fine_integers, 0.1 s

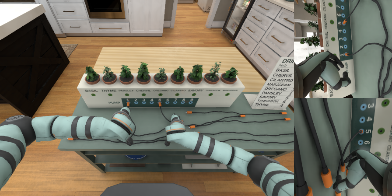R 470 -186 785, 19 -62 -76, 96 29 1, 28, tips 13 11 90, 13 67 91, 6 36 63. L 444 133 897, 29 57 -77, -89 45 0, 8, tips 14 -25 90, 15 -54 91, 5 -37 62. Base. Head 0 45. Camera 117 0 1411, 65 0 -76, 0 -100 0
47022,-18620,78497,15001,20250,-5407,2768,1277,1131,9043,1304,6676,9128,551,3641,6293,44371,13339,89664,-13179,21325,4805,785,1435,-2487,9002,1505,-5382,9142,535,-3683,6190,0,0,0,-1,7780

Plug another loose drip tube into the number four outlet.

47011,-18622,78643,15001,20249,-5405,2666,1271,1147,9007,1284,6649,9121,552,3679,6337,44376,13344,89661,-13180,21325,4802,782,1425,-2485,9002,1504,-5302,9138,535,-3695,6190,4,-4,1,-7,7775
